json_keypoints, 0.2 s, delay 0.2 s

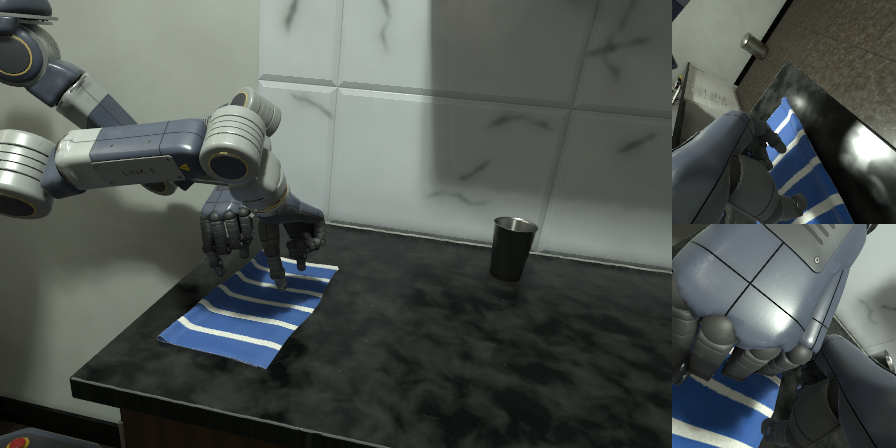R 624 80 898, 21 -3 -98, 14 99 0, 34, tips 15 13 124, 15 81 126, 6 43 74, -10 40 66, -22 39 59. L 525 91 898, 20 -3 -98, 14 99 0, 33, tips 15 -13 125, 15 -80 126, 6 -44 75, -10 -40 66, -21 -39 59. Camera 795 -523 1219, -17 92 -36, 98 21 7
{"right": {"points": [599.3, 83.7, 1015.4, 620.2, 53.5, 898.0, 627.6, 107.1, 898.0], "thumb": [14.8, 12.9, 124.2], "index": [14.8, 80.5, 125.7], "middle": [6.3, 43.4, 73.8], "ring": [-10.2, 40.0, 66.0], "little": [-21.6, 39.2, 59.3]}, "left": {"points": [500.6, 94.7, 1015.1, 529.0, 117.2, 897.6, 521.5, 64.3, 897.9], "thumb": [15.0, -13.4, 124.6], "index": [15.3, -80.2, 125.5], "middle": [6.2, -43.6, 74.5], "ring": [-9.8, -40.3, 66.0], "little": [-21.3, -39.2, 59.2]}}

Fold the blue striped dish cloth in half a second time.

{"right": {"points": [599.0, 82.6, 1005.0, 620.0, 52.6, 887.6, 627.2, 105.9, 887.6], "thumb": [14.8, 13.6, 124.4], "index": [15.1, 80.9, 125.6], "middle": [6.3, 43.4, 73.9], "ring": [-10.2, 39.8, 66.2], "little": [-20.9, 39.5, 58.5]}, "left": {"points": [499.2, 93.1, 1005.0, 527.5, 115.8, 887.5, 520.2, 62.6, 887.8], "thumb": [15.0, -13.6, 124.6], "index": [15.0, -81.2, 125.7], "middle": [6.2, -43.1, 74.1], "little": [-20.8, -39.5, 58.4]}}
